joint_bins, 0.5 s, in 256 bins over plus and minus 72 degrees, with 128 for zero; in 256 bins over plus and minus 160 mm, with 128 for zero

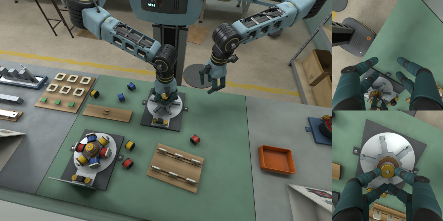R joints 92 1 -106 80 95 -74 -32, 435 69 76, 0 0 -100, -35 94 0, 22, tips 18 -19 130, 19 20 131, -19 5 125, -19 -6 125. L joints 108 72 -117 133 87 -79 -84, 354 245 116, 0 0 -100, 82 58 0, 38, tips 19 27 131, 19 -27 131, -19 -27 131, -19 27 131. Torso joints 687. Base. Camera 839 146 647, -52 -9 -85, -19 98 0

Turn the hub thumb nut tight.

128 129 128 128 128 128 141 16 128 129 127 128 127 126 128 126 127 128 129 127 128 128 128 128 128 128 128 88 128 128 128 128 128 128 128 128 128 128 128 128 128 128 128 128
